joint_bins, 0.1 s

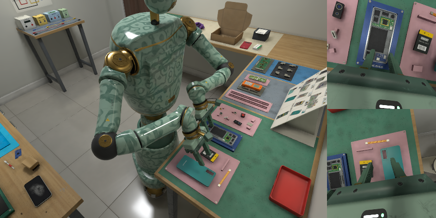R joints 64 54 -77 126 67 -95 -81, 471 -212 79, 49 2 -87, 4 -100 0, 50. L joints 61 12 -88 113 72 -125 -42, 394 -13 34, 45 -1 -89, 0 -100 1, 38. Torso joints 324. Base. Camera 629 -642 752, -48 57 -67, 79 61 -4

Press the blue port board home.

128 128 128 128 128 128 128 117 128 128 128 128 128 128 128 88 128 128 128 128
